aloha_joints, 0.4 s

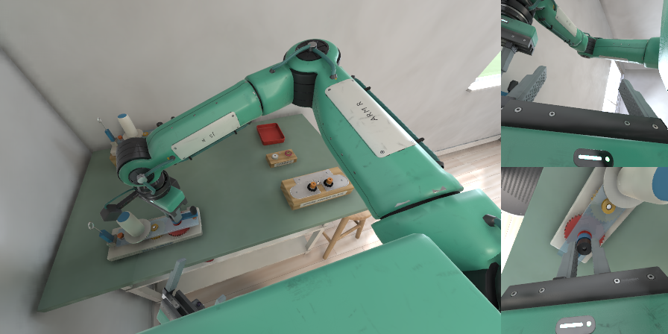R joints 101 3 -104 105 -83 74 145, 423 106 79, 0 0 -100, 70 71 0, 21. L joints -47 4 -18 127 145 -61 -136, 239 55 97, 48 -52 70, -80 -59 11, 110. Torso joints 577. Base. Head -17 48. Camera 128 -23 547, 64 -19 -74, -29 -96 0
[-0.819, 0.065, -0.306, 2.210, 2.530, -1.064, -2.373, 1.00, 1.763, 0.045, -1.823, 1.834, -1.444, 1.289, 2.529, 0.19, 0.577, 0.000, 0.000, 0.000, -0.296, 0.838]

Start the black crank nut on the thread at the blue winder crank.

[-0.819, 0.065, -0.306, 2.211, 2.529, -1.064, -2.373, 1.00, 1.750, 0.047, -1.812, 1.831, -1.452, 1.306, 2.178, 0.32, 0.577, 0.000, 0.000, 0.000, -0.293, 0.839]
